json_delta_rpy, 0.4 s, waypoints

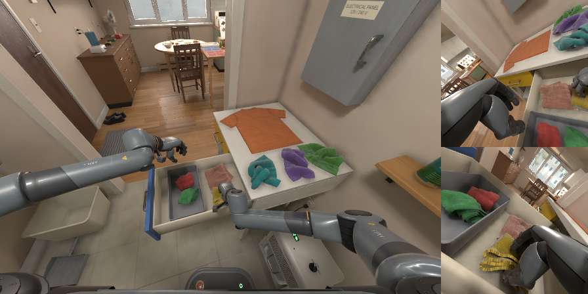R 480 -17 686, 5 3 -100, 97 25 6, 43, tips 17 17 123, 26 76 125, 6 76 124, -15 76 121. L 571 191 901, 8 -5 -100, -85 52 -9, 31, tips 17 -23 124, 26 -71 125, 6 -71 125, -15 -71 121. Base. Head 0 46. Camera 131 0 1416, 70 0 -72, 0 -100 0

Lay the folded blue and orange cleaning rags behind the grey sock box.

{"right": {"position": {"x": -3.2, "y": -1.6, "z": 22.2}, "rotation": {"roll": -0.9, "pitch": 2.9, "yaw": 0.0}, "grip": 0.45, "thumb": {"thumb_x": 0.1, "thumb_y": -1.0, "thumb_z": 0.0}, "index": {"index_x": -0.2, "index_y": 0.7, "index_z": 0.0}, "middle": {"middle_x": 0.0, "middle_y": 0.7, "middle_z": -0.1}, "ring": {"ring_x": 0.4, "ring_y": 0.8, "ring_z": 0.0}}, "left": {"position": {"x": 0.0, "y": 0.1, "z": 0.0}, "thumb": {"thumb_x": 0.1, "thumb_y": 0.0, "thumb_z": 0.0}, "index": {"index_x": 0.3, "index_y": 0.5, "index_z": 0.0}, "middle": {"middle_x": 0.0, "middle_y": -0.6, "middle_z": 0.5}, "ring": {"ring_x": -0.4, "ring_y": -0.1, "ring_z": 0.0}}}
